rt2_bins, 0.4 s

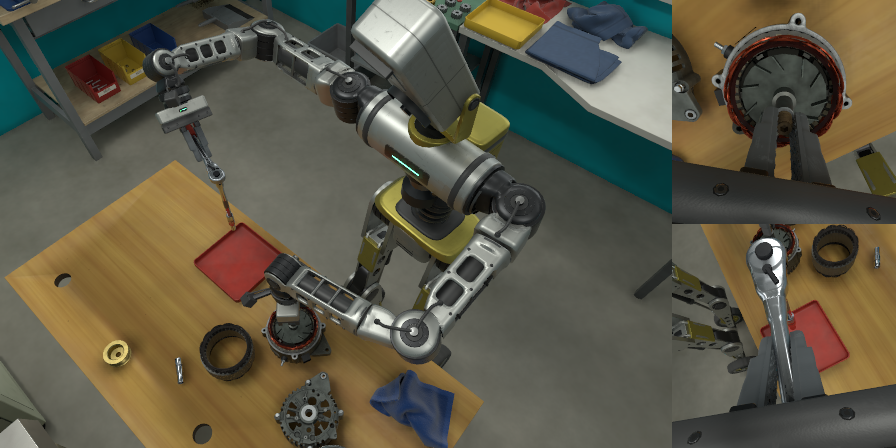R 368 -387 378, 11 64 -76, 98 -18 -1, 13. L 417 -31 141, -1 1 -100, -64 -77 0, 13. Base. Camera 655 383 1176, -39 -43 -82, -74 68 0

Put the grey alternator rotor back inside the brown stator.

0 128 128 128 128 128 128 255 128 128 125 129 128 126 180 128 128 128
